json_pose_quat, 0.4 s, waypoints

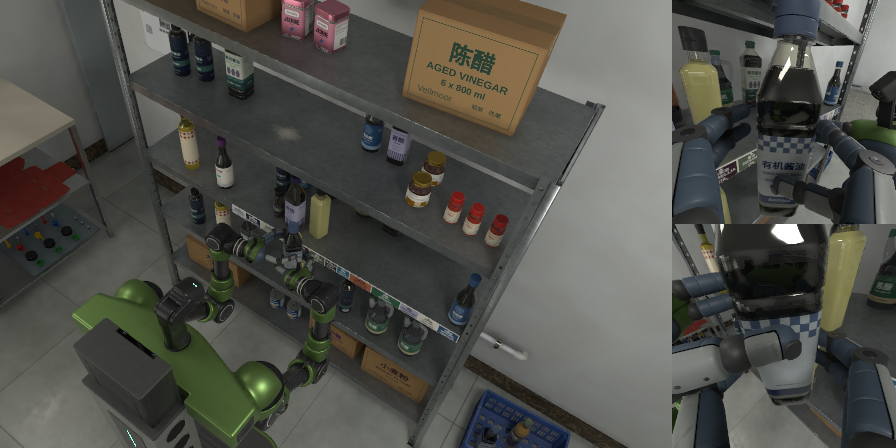R 528 -6 1048, 70 67 -26, 69 -72 0, 51, tips 0 -34 144, 12 34 146, -12 34 146. L 528 5 1097, 72 -69 0, -69 -72 0, 74, tips 0 47 146, 12 -45 146, -12 -45 147. Base. Camera -366 -645 2442, 59 32 -74, 55 -83 8
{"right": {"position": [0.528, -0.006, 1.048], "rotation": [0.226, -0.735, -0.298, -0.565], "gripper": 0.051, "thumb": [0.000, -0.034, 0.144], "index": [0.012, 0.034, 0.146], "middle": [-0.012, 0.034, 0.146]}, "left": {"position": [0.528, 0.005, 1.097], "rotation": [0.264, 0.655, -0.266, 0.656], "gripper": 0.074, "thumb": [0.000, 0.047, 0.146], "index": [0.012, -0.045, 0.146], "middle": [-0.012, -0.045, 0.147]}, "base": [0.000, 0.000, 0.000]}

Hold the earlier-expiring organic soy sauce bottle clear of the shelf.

{"right": {"position": [0.527, -0.005, 1.049], "gripper": 0.036, "thumb": [0.000, -0.006, 0.136], "index": [0.012, 0.011, 0.140], "middle": [-0.012, 0.010, 0.140]}, "left": {"gripper": 0.060, "thumb": [0.000, 0.039, 0.146], "index": [0.012, -0.037, 0.146], "middle": [-0.012, -0.036, 0.147]}}
